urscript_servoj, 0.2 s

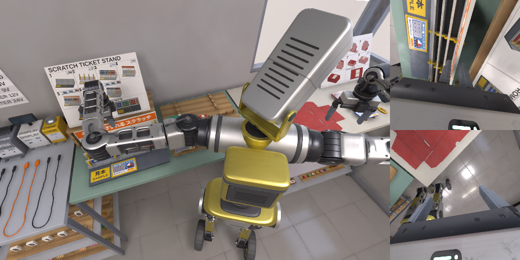R joints 25 104 -5 125 -67 99 -147, 286 -372 277, 0 0 -100, 0 -100 0, 110. L joints 90 117 -83 89 91 -96 -87, 179 648 184, 1 0 -100, 86 51 1, 18. Torso joints 455. Base. Camera -371 97 852, 64 16 -75, 20 -98 -3
servoj([0.4347, 1.8178, -0.0797, 2.1775, -1.1737, 1.7325, -2.5662]) # right
rq_move(0) # right
servoj([1.5631, 2.0405, -1.4568, 1.5541, 1.5796, -1.6699, -1.5161]) # left
rq_move(214) # left
set_torso([0.455])
set_base([0.000, 0.000, 0.0000])

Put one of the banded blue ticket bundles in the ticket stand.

servoj([0.4362, 1.8168, -0.0835, 2.1780, -1.1757, 1.7312, -2.5666]) # right
servoj([1.5880, 2.0323, -1.3759, 1.6315, 1.5823, -1.7739, -1.4308]) # left
set_base([0.000, 0.000, 0.0002])
